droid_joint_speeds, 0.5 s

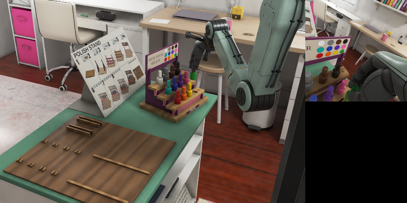R joints 79 4 112 -4 -74 25, 199 -526 189, 22 -9 -97, -18 -98 5, 6, tips 20 43 148, 31 66 150, 9 68 150, -13 52 67. Torso joints 706. Base. Camera 480 900 803, -6 -87 -48, -100 6 2

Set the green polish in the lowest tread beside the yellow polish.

[0.04, -0.04, -0.26, -0.01, 0.30, 0.01, 1.00, 0.000, 0.000, 0.000, 0.000, 0.000, 0.000, 0.000, 0.000, 0.000, 0.000, 0.000, 0.000, 0.000, 0.000, 0.000, 0.000]
